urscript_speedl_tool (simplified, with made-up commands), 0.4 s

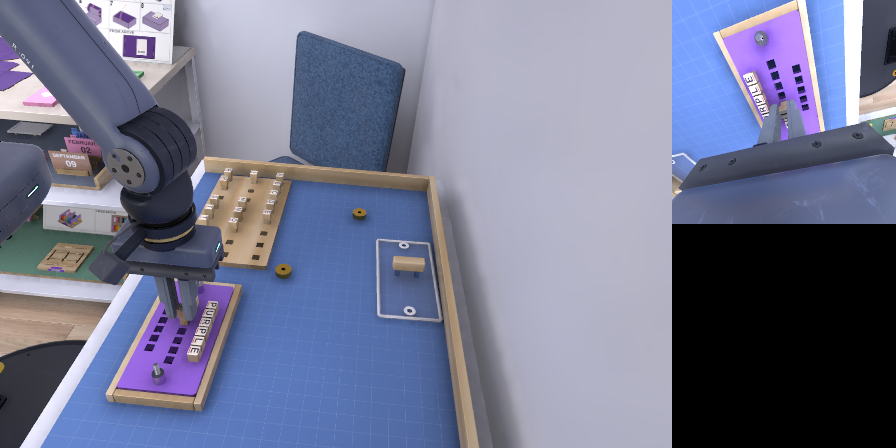R -172 456 418, -1 100 0, -100 -1 8, 12. Base. Camera 518, 3 60 80, 100 -5 0

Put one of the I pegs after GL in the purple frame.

speedl(in_tool([0.000, 0.001, 0.037, 0.00, 0.00, 0.00]), a=5)
rq_move(255)
set_base([0.000, 0.000, 0.000])
